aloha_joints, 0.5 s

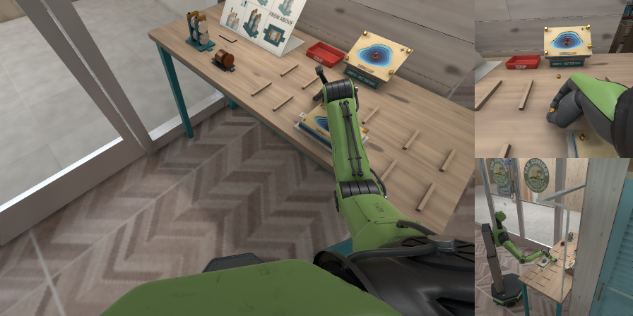R joints 29 25 82 -68 78, 670 -397 14, 54 20 -82, 34 -94 0, 3, tips 16 34 123, 16 59 124, 6 45 64, -10 42 57. Torso joints 659. Base. Head -8 58. Camera 119 -10 540, 53 -7 -85, -14 -99 0
[0.508, 0.433, 1.428, -1.190, 1.367, 0.03, 0.016, 0.034, 0.123, 0.016, 0.059, 0.124, 0.006, 0.045, 0.064, -0.010, 0.042, 0.057, 0.659, 0.000, 0.000, 0.000, -0.141, 1.011]

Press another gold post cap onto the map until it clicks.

[0.483, 0.475, 1.649, -1.394, 1.409, 0.01, 0.015, 0.034, 0.123, 0.016, 0.057, 0.124, 0.006, 0.044, 0.066, -0.010, 0.042, 0.058, 0.659, 0.000, 0.000, 0.000, -0.141, 1.010]
